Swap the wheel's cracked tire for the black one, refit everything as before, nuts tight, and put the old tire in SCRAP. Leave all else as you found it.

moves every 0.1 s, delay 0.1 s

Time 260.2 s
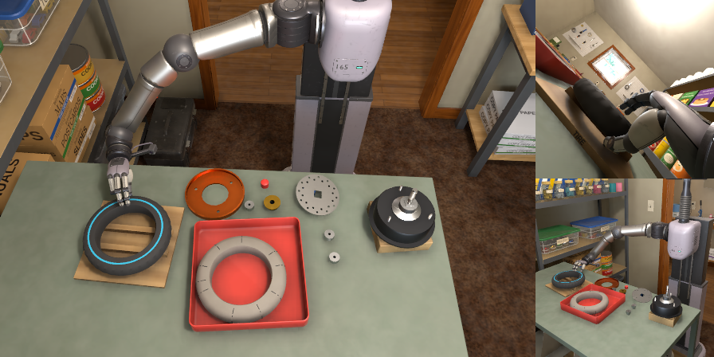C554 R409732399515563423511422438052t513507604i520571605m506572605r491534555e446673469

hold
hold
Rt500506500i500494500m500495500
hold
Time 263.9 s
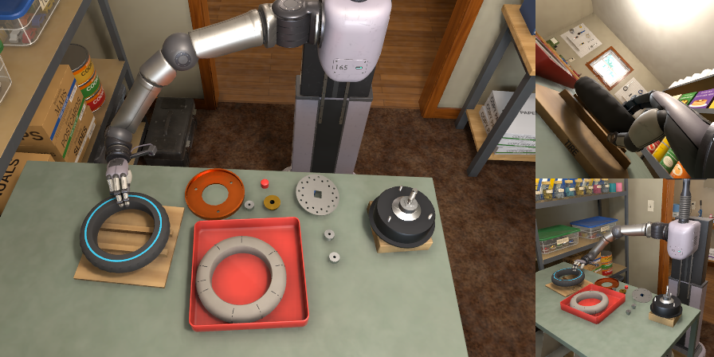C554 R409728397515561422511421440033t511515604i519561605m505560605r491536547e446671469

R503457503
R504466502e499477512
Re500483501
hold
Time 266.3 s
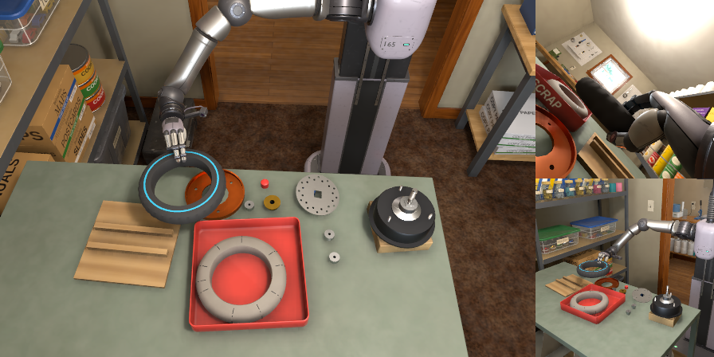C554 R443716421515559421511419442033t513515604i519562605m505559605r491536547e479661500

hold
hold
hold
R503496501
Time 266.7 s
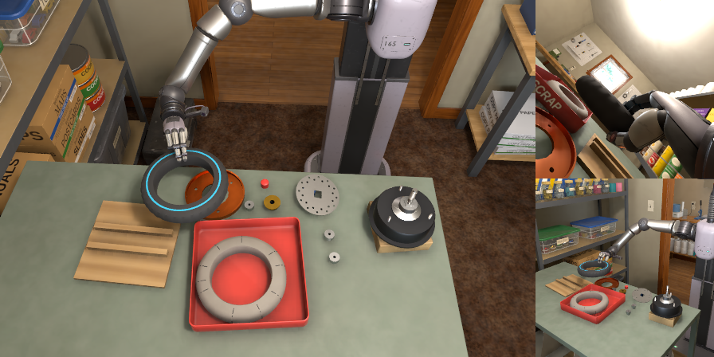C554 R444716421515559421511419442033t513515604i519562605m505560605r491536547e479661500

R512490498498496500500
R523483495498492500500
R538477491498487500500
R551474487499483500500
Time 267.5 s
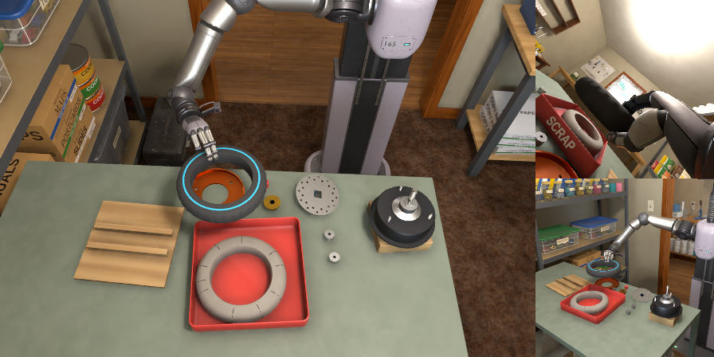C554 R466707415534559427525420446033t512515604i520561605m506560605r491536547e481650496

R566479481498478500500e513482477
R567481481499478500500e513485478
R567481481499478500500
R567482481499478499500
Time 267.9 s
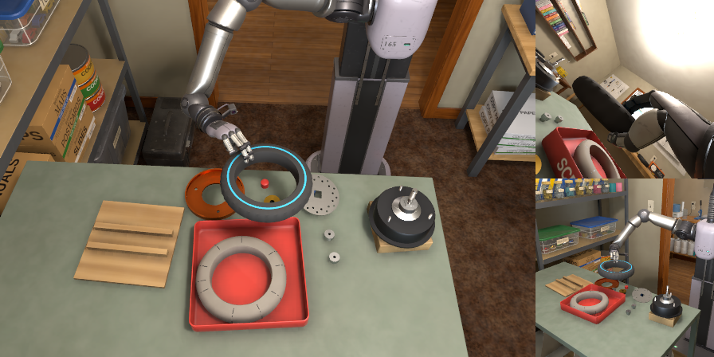C554 R487701409550560437538420454032t511515604i520561605m506560605r491536547e485643489

R567482481499478499500
R567483481499478499500
R567484481499478499500e522493468
R568484481499479499500
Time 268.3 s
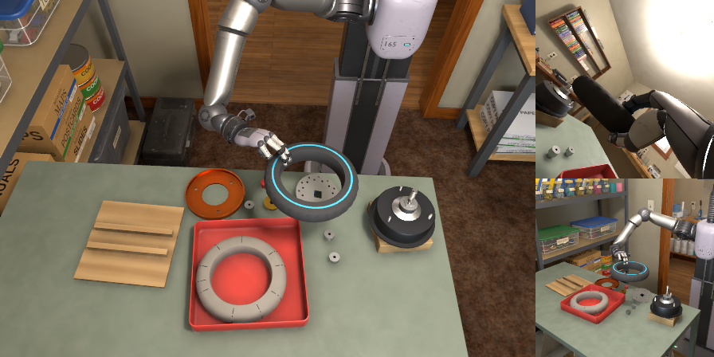C554 R509696403563560451548420464032t511515604i520561605m506560605r491536547e490640481

R568485480499479499500t507533488i498483495m498486494
R569486480499479499500
R568487480499478499500
R568487480499478499500e536506463
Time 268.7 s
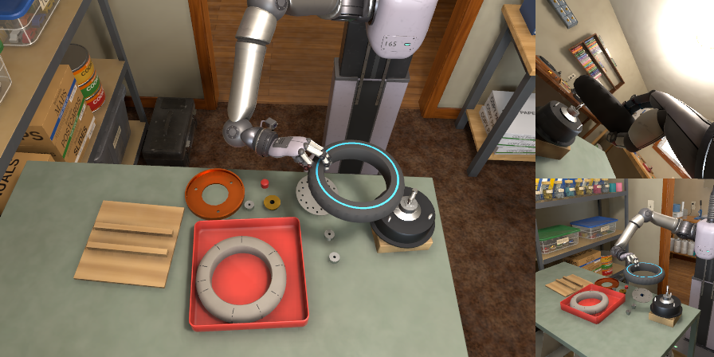C554 R530692397572561467556421476033t512515604i520561605m505560605r491536547e499638470

R567490481499479499500
R565492482499480499500
R554498486499484499500
R540504489499488499500
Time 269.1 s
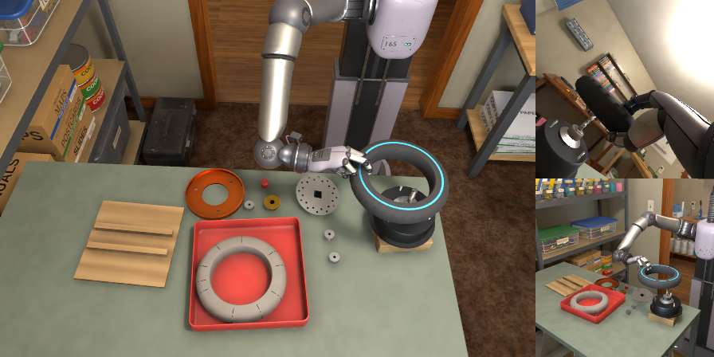C554 R551690391577561485561421490032t513515604i520561605m505559605r491536547e510640459

R524514495
R512524498
R504530500
R502531501500499498500
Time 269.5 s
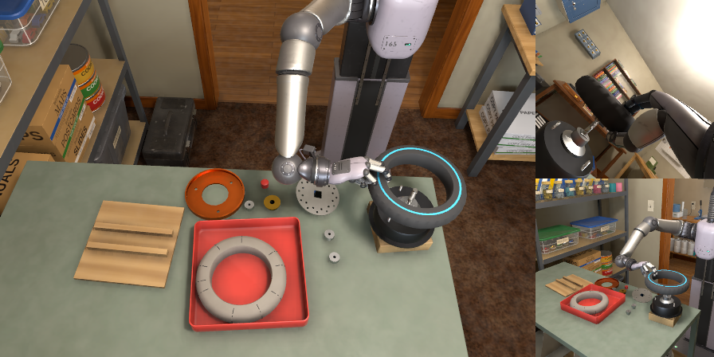C554 R559696389578562491561421495032t513515604i520561605m505559605r491536547e517646453

R501525501
R501518502500500498500
R501510502t503534488m499488495
R501505502
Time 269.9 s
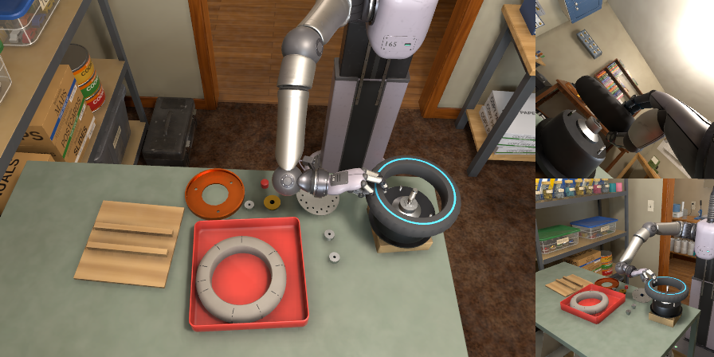C554 R559704388579561492561421495033t513515604i520561605m505559605r491536547e518654451

R500502502500500498500
hold
hold
R501497501500500498500
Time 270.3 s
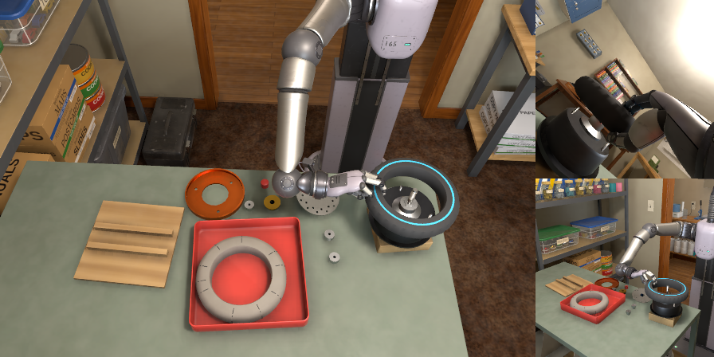C554 R559706388579561492561421495032t512515604i520561605m505559605r491536547e518655450

hold
hold
R502502502501500498500
R503507503502500498500
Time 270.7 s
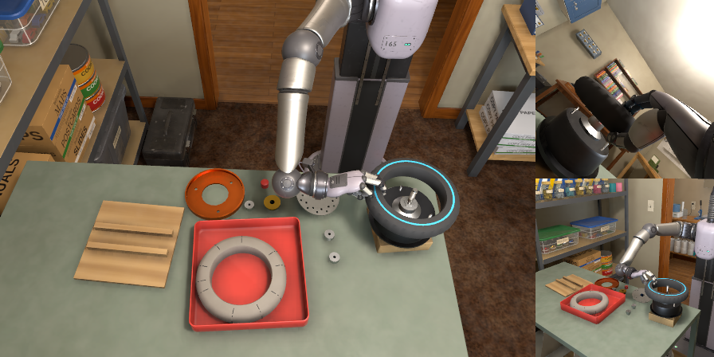C554 R559706388579561492561421494032t512515604i520561605m505559605r491536547e518656450

R504511504503500499500
R504513503
R503513503
R502513502
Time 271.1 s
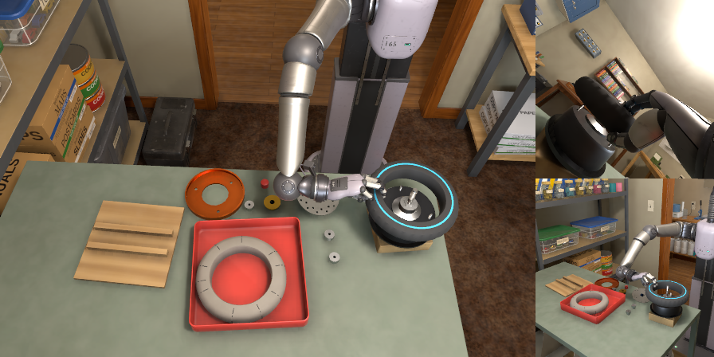C554 R560710389579561494561421492032t512515604i520561605m505559605r491536547e518658450

R502512502t506533489i498483495
R501510502500501498500
R501509502
R501508502
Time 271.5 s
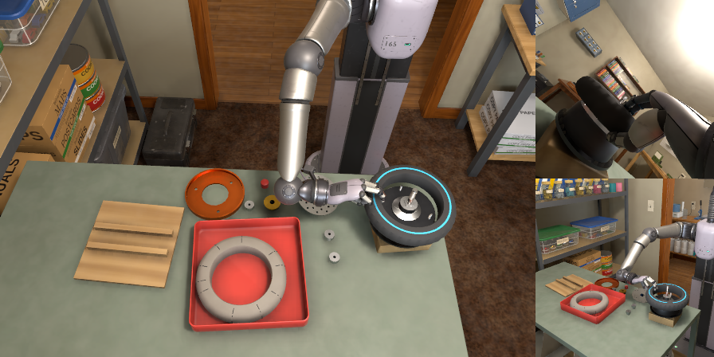C554 R560714389579561494561421491033t513515604i520561605m505559605r491536547e519661449

R501507502
R501507502
hold
hold
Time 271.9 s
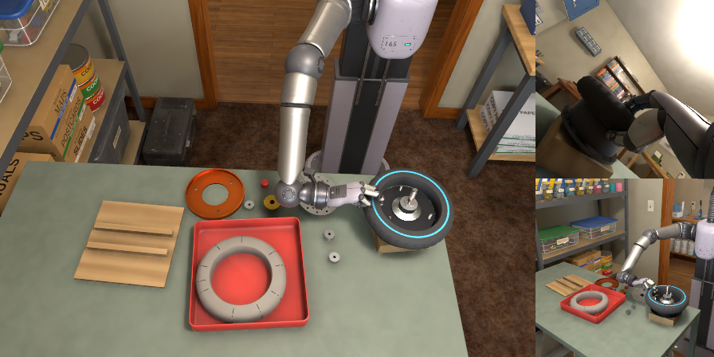C554 R561717389579561493560421491029t515517604i519560605m505557604r491536547e519664449

Rt501530489i498483495m500491497
hold
hold
R498503501
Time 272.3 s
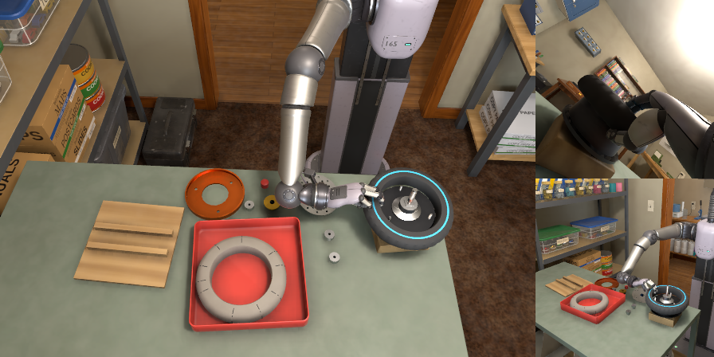C554 R561718389580560493560420491028t515518604i518560605m505557604r491536547e520665449

R498507501
R498511502
R499512502
R499513502t501530489
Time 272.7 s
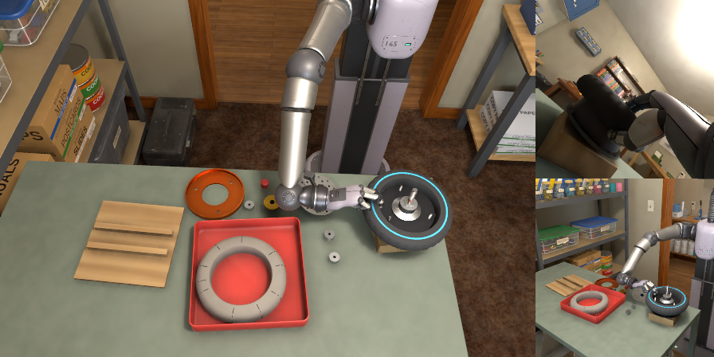C554 R561720389580560493560420491028t513518604i518560604m505557604r491536547e520667449

R499514501500500502500t501523493i500487497m500493497
R499510501t501508498i500496499m500497499
Rt501499500i499500500m499500500
Rt501497500i499501500m499500500
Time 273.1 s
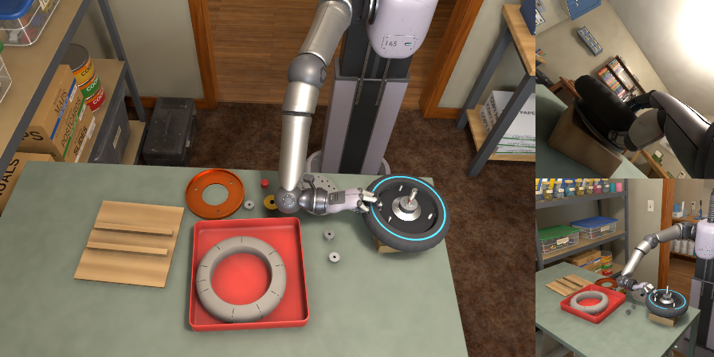C554 R561723389579561493560421492031t512518603i519562605m505560605r491536547e521671449

Rt501497500i499501500m500500499
Rt501496500i500502500m500500499
R500503501t500491500i500509500m500509500r500499504
Rt500493500i501510500m501509500r500497505
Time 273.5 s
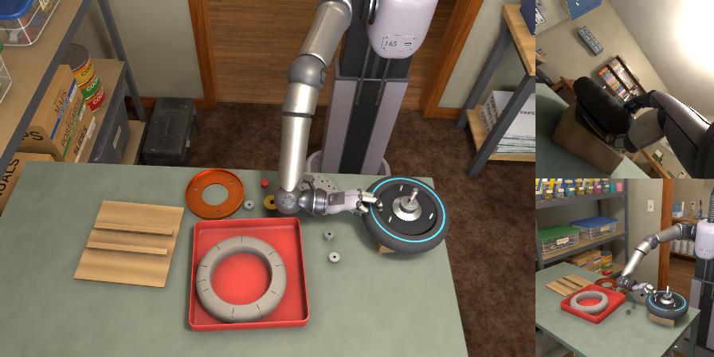C554 R560724389579561493560421491041t513511604i518566605m505565605r491536547e521672449

Rm501509500r500498506
Rt500499501i501500500m501503500r500499505
Rt500500501m500499501
Rt500501500
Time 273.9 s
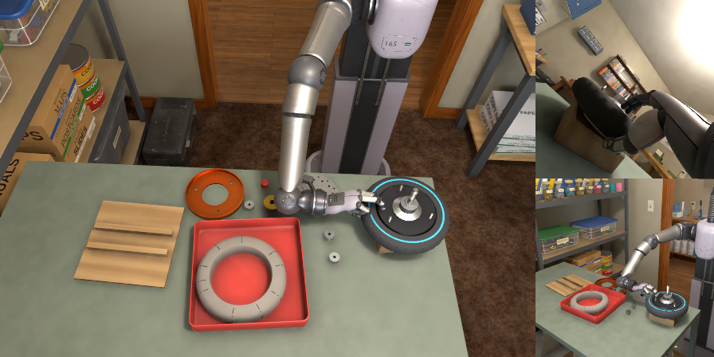C554 R560725389579561493561421491055t512506604i519573605m506574605r491534554e521672449

Rt500501500m500498500r500500501
R501500501
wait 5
R501500501
hold
R500500501
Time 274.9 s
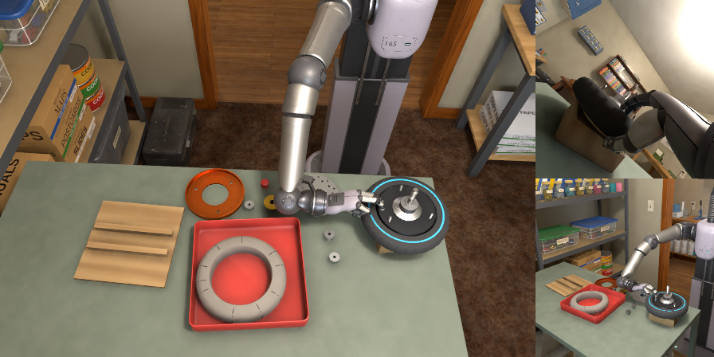C554 R560725389579561493561421491052t512507604i520572605m506571605r491534555e521672449

hold
hold
hold
R497495501
R492492502
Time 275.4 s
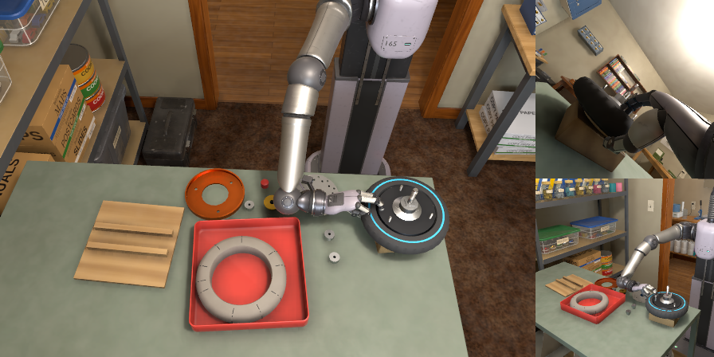C554 R560725389579561493561421491052t512507604i520572605m506572605r491534555e521673449

R485489504e495492500
R481490505
R484495505
R491502503
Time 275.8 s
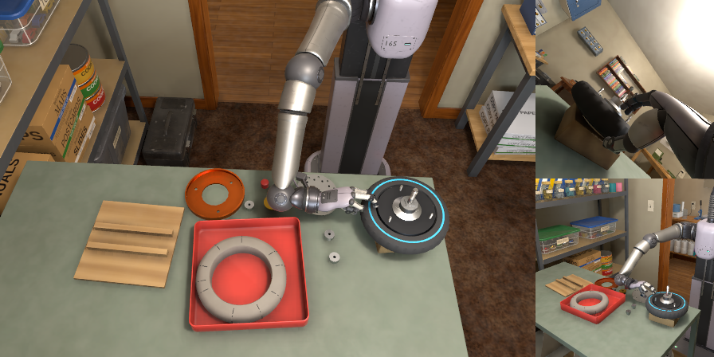C554 R555723390579561493561421491052t512507604i520572605m506572605r491534555e520671449

R497507502
R500510501
R501508501
R501506501
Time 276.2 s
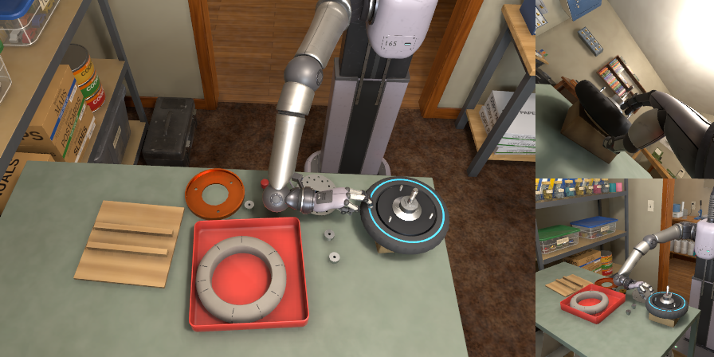C554 R553725390579561493561421491052t512507604i520572605m506572605r491534555e519673449

R501503501
hold
hold
hold
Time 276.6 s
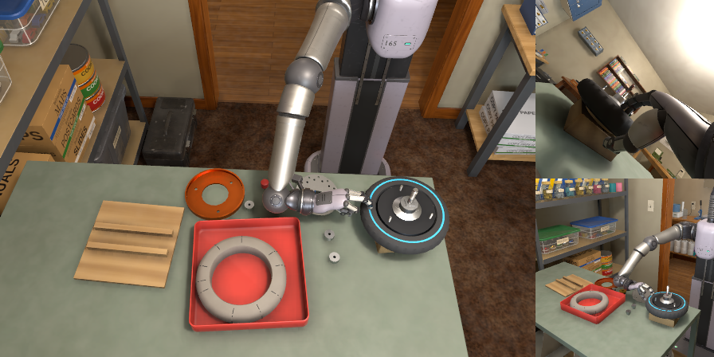C554 R553726390579561493561421491053t512507604i520573605m506573605r491534555e520675450

R496491501i500498500
R491481502m499498500
R490470502
R492465502t500505500i500495500m500496500
R496466502t500512500i500487500m500488500
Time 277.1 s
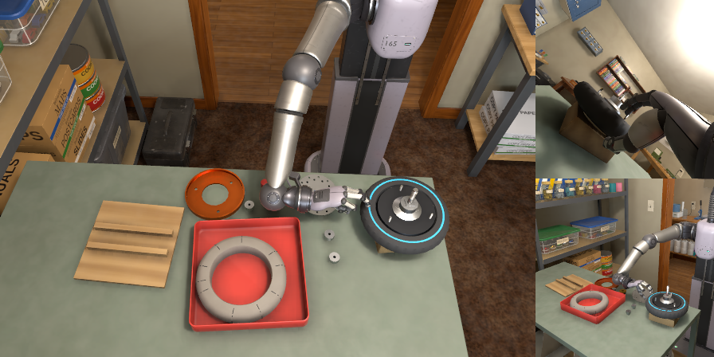C554 R551722390579561493561421491052t512507604i520571605m505571605r491534555e518671450

R499471501t500512500m500488500
R501478501t500511500i500488500m500488500
R501484501t500510500i500495500m500490500
Rt500508500i500496500m500495500
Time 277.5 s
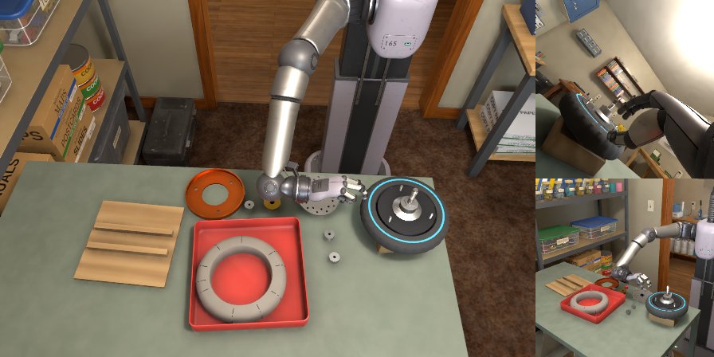C554 R550713391579562493561421491027t513519604i520558605m505559605r491534555e516662451

Rt500504500i500496500m500496500
Rt500499500i501500500m500499500
R501498501t501508497i500496499m500494498r500500499
Rt500502500i500499500m500499500r500500501
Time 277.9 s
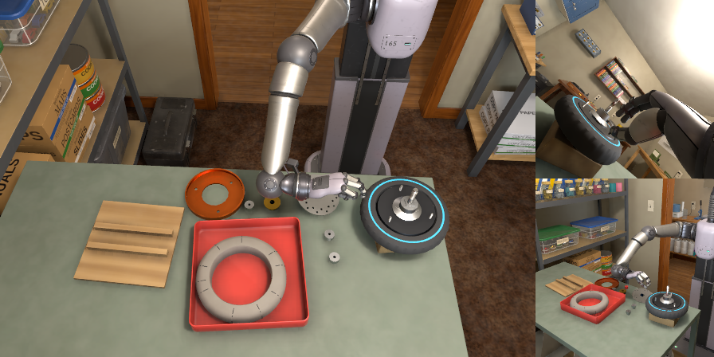C554 R550711391579562493561421491015t513525605i520553605m505552605r491534555e515660451

Rt501509498i499495499m500496499r500500499
R501499501t502517494i499491497m500493497r500500498
R500500502500499501500t500497501i500501501m500502501r501500500
R496502504501499504500
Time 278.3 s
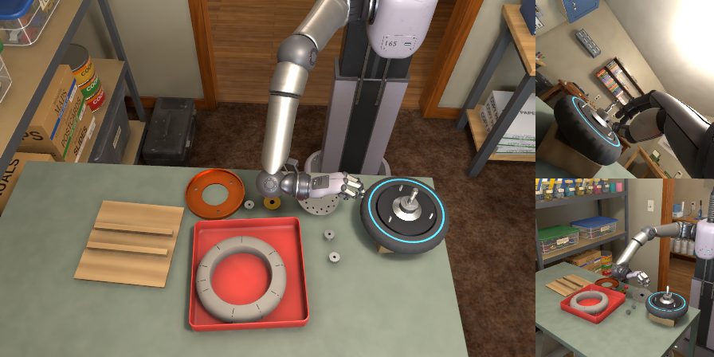C554 R550710391579561493561421491000t514535602i519548604m505547604r491534554e515660451

R490506508502498508500r500500502
R482509512504497514500e490492506
R474513517505496519500e485490509
R465516521505495524500e480487515
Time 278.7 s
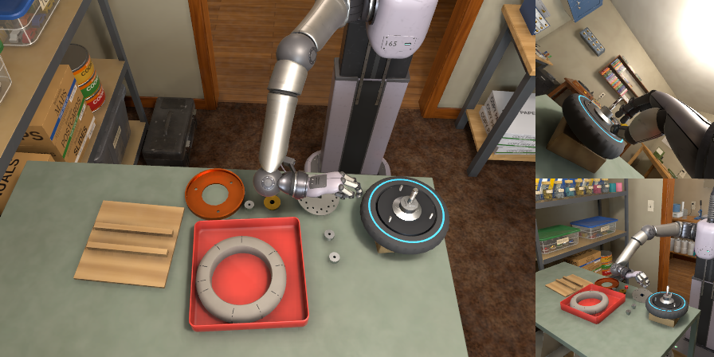C554 R547712392574567496566426491012t513527604i520552606m505551605r492534555e514659452

R456518524505495528500e478485517
R448520527505495532500e477484518
R441520528504495535500e476483521
R435519529503495536500e475484525
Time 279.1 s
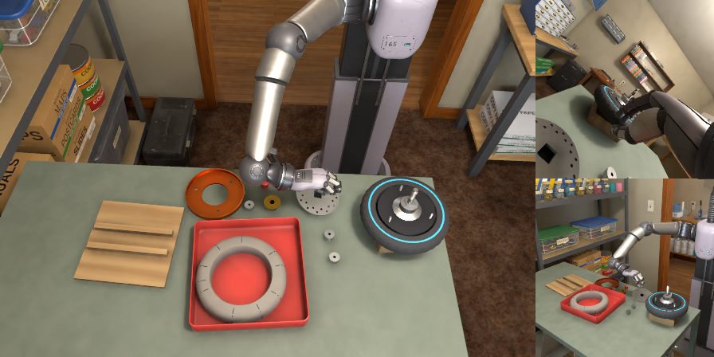C554 R534718399553585504585448491012t513527605i520552606m505552605r491534556e508654456

R431517528502495537500e476486525
R430514526500496536500e477487525
R432511522498496535500e479488526
R436508518497496532500e481492524
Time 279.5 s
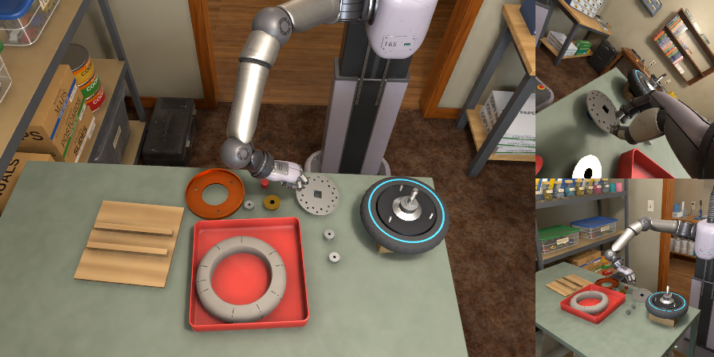C554 R511725408516598508599484495012t513527605i520552606m505552605r491534556e500650464

R443505514496496528500e484494522
R451502510496497524500e487496518
R462500507496498519500e490496515
R473499505497498514500e493497511
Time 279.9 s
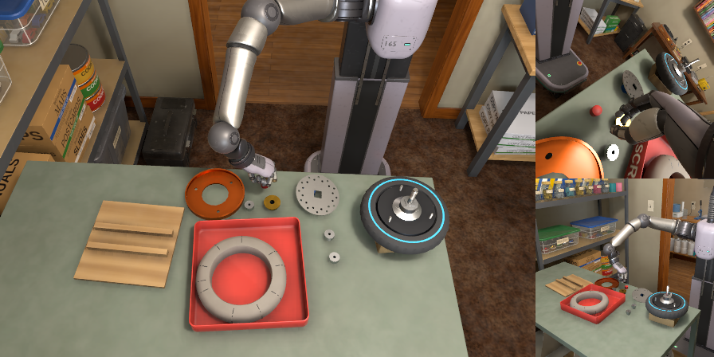C554 R491727413485599503599515499012t513527605i520552606m505552605r491534556e494647471

R485499503
R493499502499499504500
hold
hold
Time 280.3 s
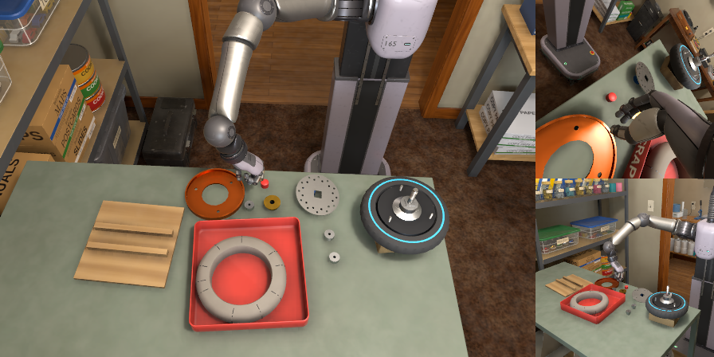C554 R483727414473596500596527500012t513527605i520552606m505552605r491534556e492647474

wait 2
R501503501
R501506501
R501507501
R502505500
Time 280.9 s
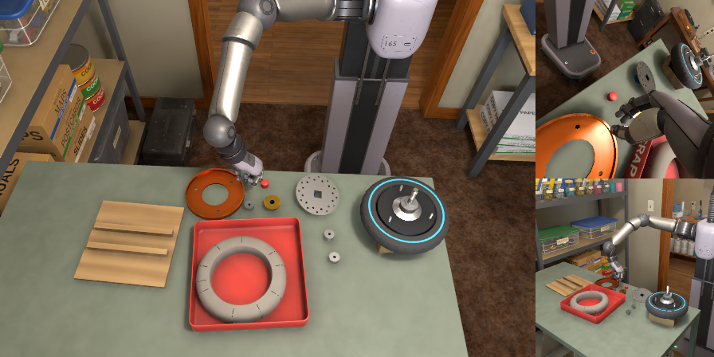C554 R483728414473596500596527499012t513527605i520552606m505552605r491534556e492647474

R502503500
hold
hold
R501499501
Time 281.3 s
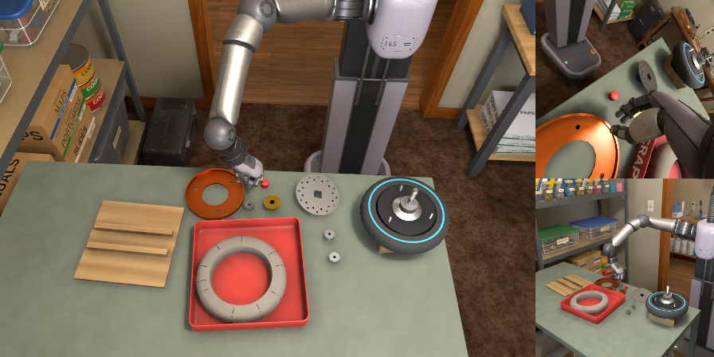C554 R483730414473596500596527500012t513527605i520552606m505552605r491534556e492648473

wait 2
R500512499
R498524497
R498529497
R499526498
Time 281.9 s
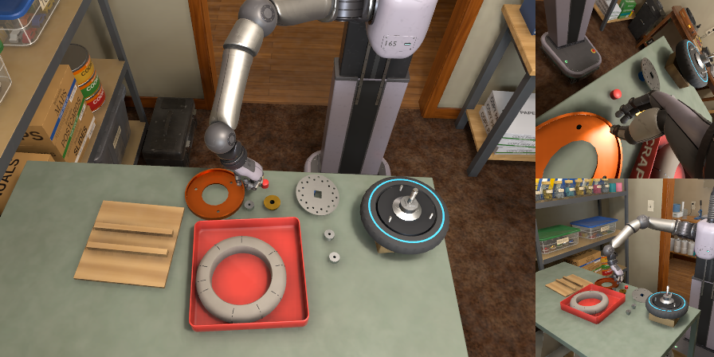C554 R483734413473596500596527500012t513527605i520552606m505552605r491534556e493650472

R500521499
R501517500
R501512501
hold
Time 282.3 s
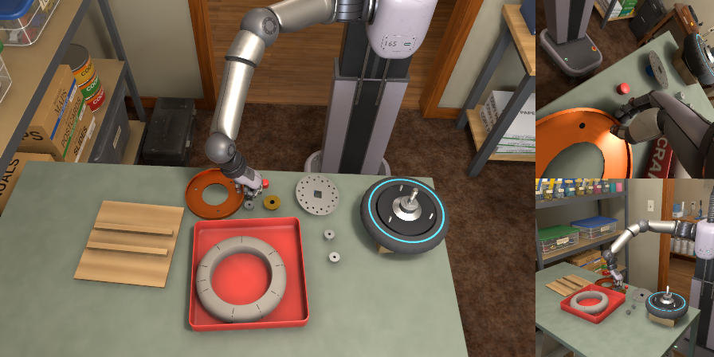C554 R483741413473596500596527500012t513527605i520552606m505552605r491534556e494655469

Rt500505500i500496500m500495500
Rt500506500i500496500
Rt500506500i500496500m500495500
Rt499500500i501496501m500495500
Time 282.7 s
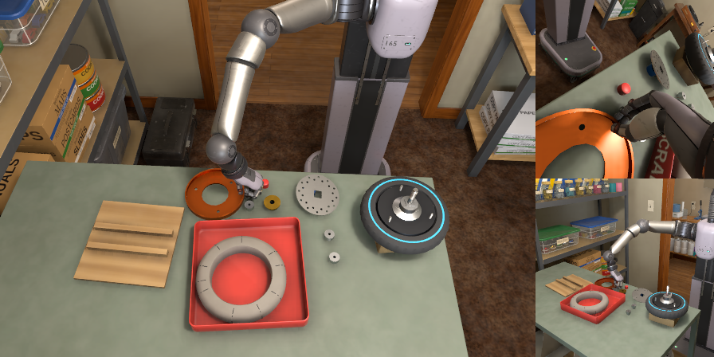C554 R483742413473596500596527500004t513530605i519546605m505547605r491534556e494656469

Ri501497501m500495500
Rt501511497i500498499m500496498
Rt504531485i497492494m499490492r500500498
Rt507544470i496484489m498483487
